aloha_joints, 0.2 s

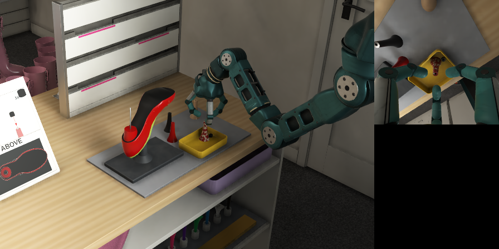R joints 27 36 93 18 -92 158, 556 -209 988, 1 -1 -100, -100 -2 -1, 40, tips 0 -28 136, 25 14 137, -24 14 137. Torso joints 702. Base. Camera -67 1321 1955, 35 -78 -52, -90 -44 5
[0.477, 0.628, 1.621, 0.310, -1.605, 2.755, 0.27, 0.000, -0.028, 0.136, 0.025, 0.014, 0.137, -0.024, 0.014, 0.137, 0.702, 0.000, 0.000, 0.000]

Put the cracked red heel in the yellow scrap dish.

[0.477, 0.630, 1.621, 0.310, -1.610, 2.757, 0.27, 0.000, -0.028, 0.137, 0.025, 0.014, 0.137, -0.025, 0.014, 0.137, 0.702, 0.000, 0.000, 0.000]
